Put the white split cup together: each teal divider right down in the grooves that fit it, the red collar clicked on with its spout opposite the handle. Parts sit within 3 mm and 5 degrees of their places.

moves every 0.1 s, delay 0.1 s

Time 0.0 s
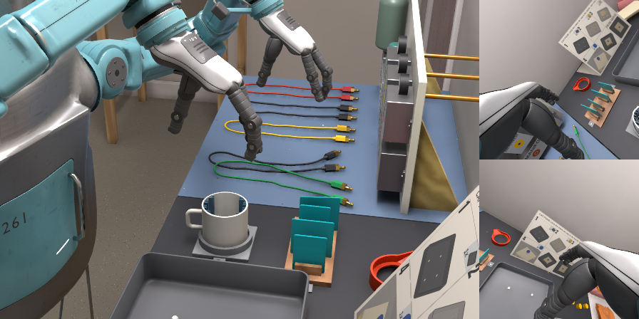C530 R494606449500600500587500451096t515488623i521606624m504606625e431572402 L525629540500600500413500549096t515512623i521394624m504394625e481631598

hold
B495500500
B482500500
B469500499
B463500499
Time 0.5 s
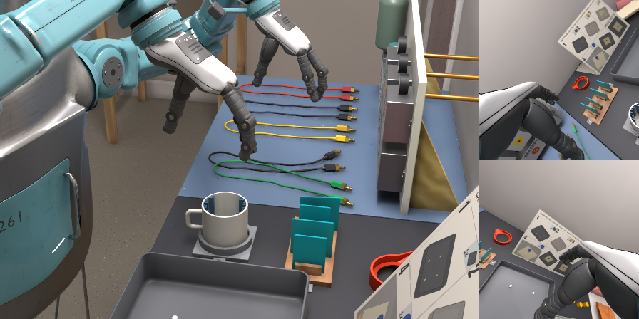C530 R488606452500600500587500451096t515488623i521606624m504606625e425573405 L520630543500600500413500549096t515512623i521394624m504394625e475631602

B470500500
B485500500
hold
hold
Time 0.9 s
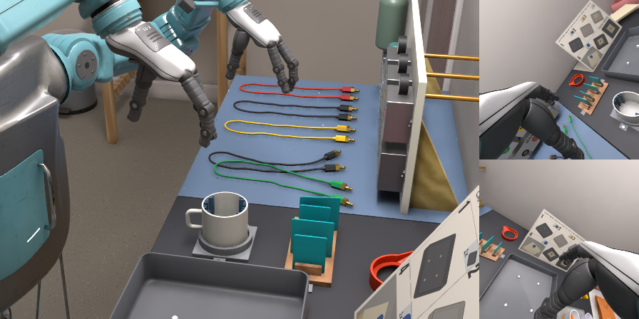C530 R480606457500600500587500451096t515488623i521606624m504606625e417572410 L512630547500600500413500549096t515512623i521394624m504394625e468631606

hold
hold
hold
hold
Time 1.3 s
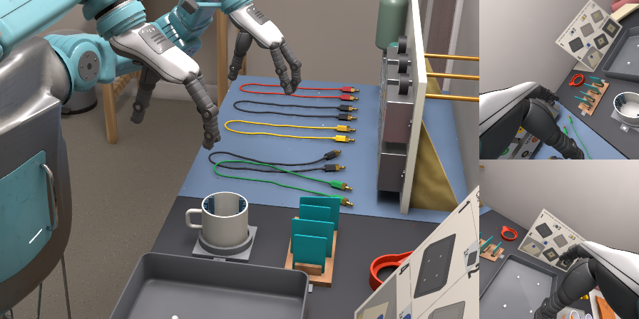C530 R480606456500600500587500451096t515488623i521606624m504606625e418572409 L512629547500600500413500549096t515512623i521394624m504394625e468631606

L502502498500502500500t500496501i500505501m500505500
L505505496500505500500t500490501i500510501m500511500
L509509493499509500500t500489501i500512501m500512500
L512513490499512500500t500488500i500512500m500512500
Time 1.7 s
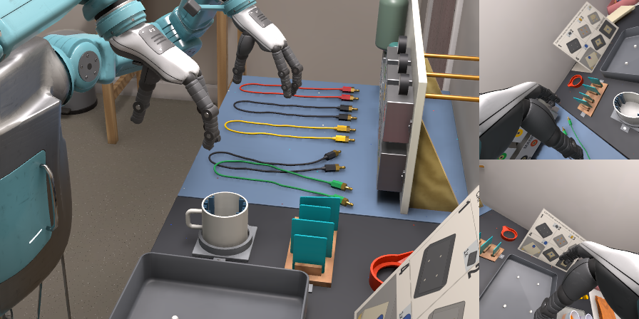C530 R480606456500600500587500451096t515488623i521606624m504606625e418572409 L514631545500600500417500555085t515503624i521404626m504403625e468632605

L514516488499515499500t500488500i500511500m500512500
L516517486499517499500t500488500i500511500m500512500
L517518486499517499500t500487500i500511500m500512500
L518518485499518499500t500488500i500511500m500512500
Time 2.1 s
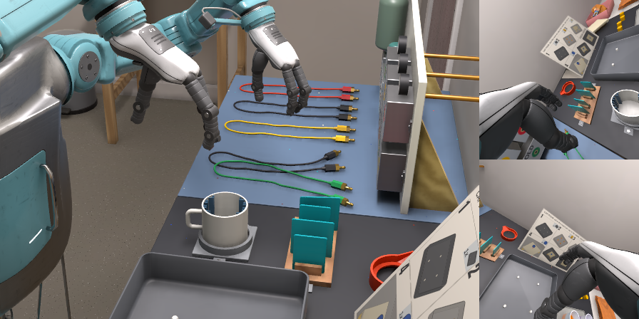C530 R480606456500600500587500451096t515488623i521606624m504606625e418572409 L521639539501600499432501573058t515490624i521417626m504417625e469631605

L518518484498518499500t500489500i500512500m500512500
L517518485498518499500t500490500i500512500m500512500
L517518486498518499500t500491500i500506500m500505500e500437498
L518517487499517499500t500496500i500505500m500505500e505436489
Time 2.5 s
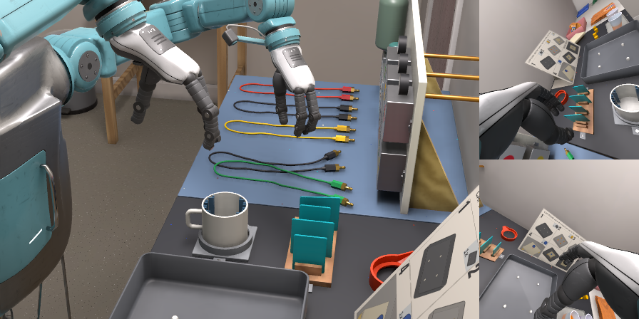C530 R481606456500600500587500451096t515488623i521606624m504606625e418572409 L528647533500600497455503589032t515477624i521431626m504431625e469613606

L519517485499517499500t500497500i500503500m500503500e516457479
L519518484498518499500m500501500e523478475
L518519485498518499500t500492498i500507498m500503499
L516518487499518499500t500499500i500501500m500501500
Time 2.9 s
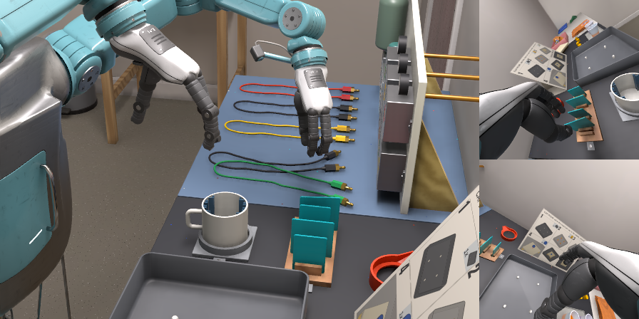C530 R480606456500600500587500451096t515488623i521606624m504606625e418572409 L536654527500600495479505598025t515474624i521435625m504433625e477600596

L514518488499518499500t500499500i500499500
L513519489499517499500
L511522490499513499500
L509524491499508499500e516514484
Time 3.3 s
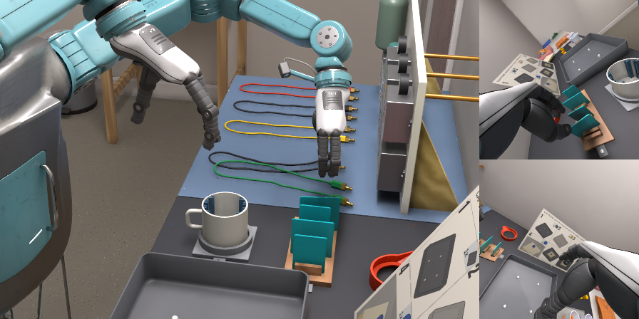C530 R480606456500600500587500451096t515488623i521606624m504606625e418572409 L542663521499600494502506600024t515473624i521434625m504434625e487601585

L506521495
L503516498
L501508499
L500503500
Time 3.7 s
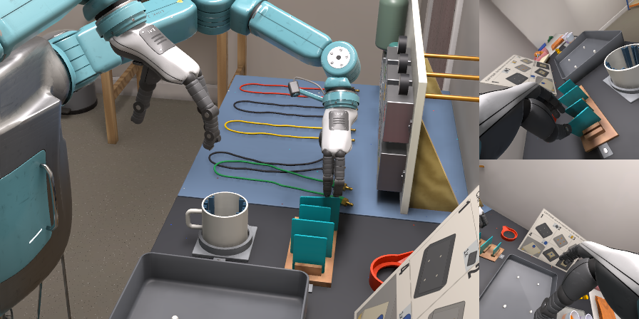C530 R480606456500600500587500451096t515488623i521606624m504606625e418572409 L543669520500600493505507600024t515473624i521434625m504434625e489605582

hold
hold
L499506500t500496500i500505500m500505500
L499511500
L499515500t500496500i500505500m500505500
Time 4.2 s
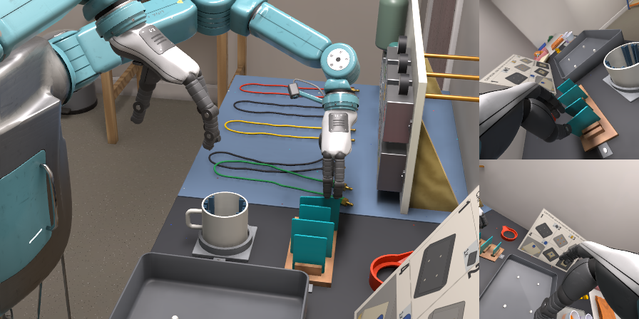C530 R480606456500600500587500451096t515488623i521606624m504606625e418572409 L543671520500600493505507600020t515471624i521436625m504436626e490606582

L500514500t500496500i500505500m500505500
L500512500t500496500i500505500m500505500
L500508500t500496500i500505500m500505500
L500504500t500496500i500506500m500506500
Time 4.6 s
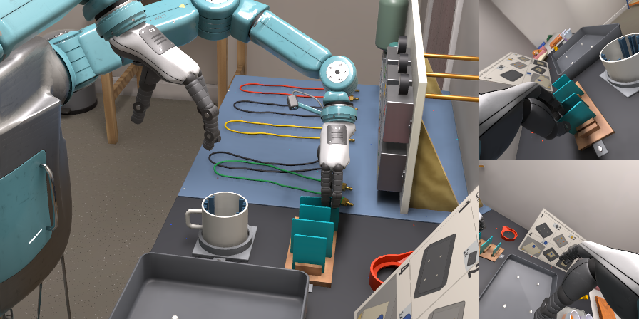C530 R480606456500600500587500451096t515488623i521606624m504606625e418572409 L543677520500600493505507600010t515466624i521442626m504442626e490608582

Lt500496500i500505500m500505500
L500500500t500496500i500506500m500505500
Lt500496500
Lt500498499i500503499m500501499
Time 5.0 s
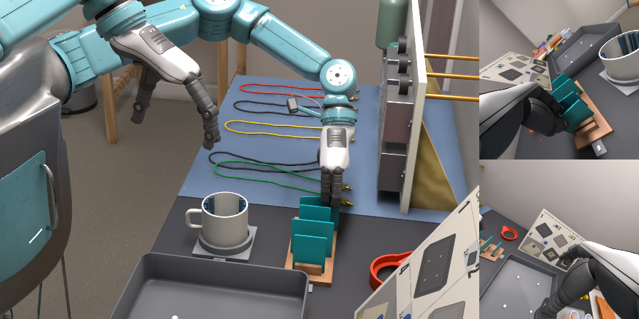C530 R480606456500600500587500451096t515488623i521606624m504606625e418572409 L543677520500600493505507600001t515463625i521447626m504447626e490608582

Lt500492497i499506497m500503498
L500499500t501486494i499509495m500504497
L500494500t502483493i499507496m500505497
L500487500t502482494i499508497m500506498
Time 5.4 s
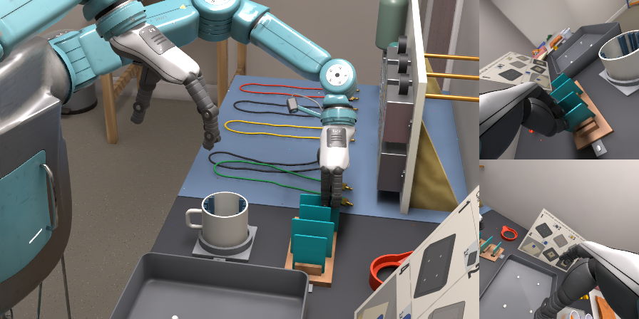C530 R480606456500600500587500451096t515488623i521606624m504606625e418572409 L543677520500600493505507600000t515462624i521450625m504448625e490607582

L500477500t502484495i499510496
L499468500
L496460500i500512495m501506497
L490457499
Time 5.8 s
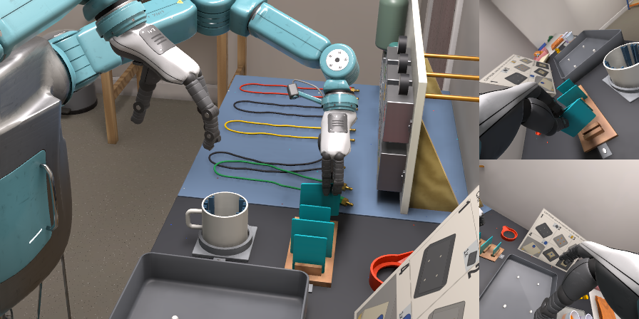C530 R480606456500600500587500451096t515488623i521606624m504606625e418572409 L543666520500600493505507600000t515461624i520448626m504449626e488603584

L475467497500501501500
L460481495500502501500
L452493495500503500500
L450498494
